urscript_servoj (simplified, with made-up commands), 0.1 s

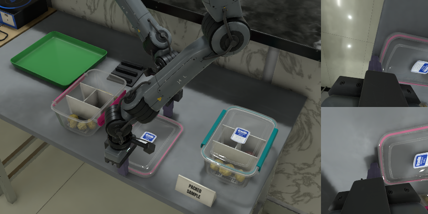R joints -7 -3 -100 50 11 -53 -24, -66 68 818, 0 1 -100, 91 42 0, 0. L joints -20 11 -23 75 -3 -52 -37, 192 189 818, 0 0 -100, -90 -43 0, 0. Torso joints 755. Base. Camera 542 855 1778, -43 -59 -69, -81 59 1
right: servoj([-0.1279, -0.0461, -1.7373, 0.8739, 0.1972, -0.9246, -0.4276])
right: rq_move(255)
left: servoj([-0.3529, 0.1970, -0.4083, 1.3092, -0.0470, -0.9092, -0.6408])
left: rq_move(255)
set_torso([0.755])
set_base([0.000, 0.000, 0.0000])

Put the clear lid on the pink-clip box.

right: servoj([-0.1259, -0.0608, -1.7279, 0.8436, 0.1856, -0.9073, -0.4263])
left: servoj([-0.3508, 0.1939, -0.4188, 1.2914, -0.0375, -0.8930, -0.6407])
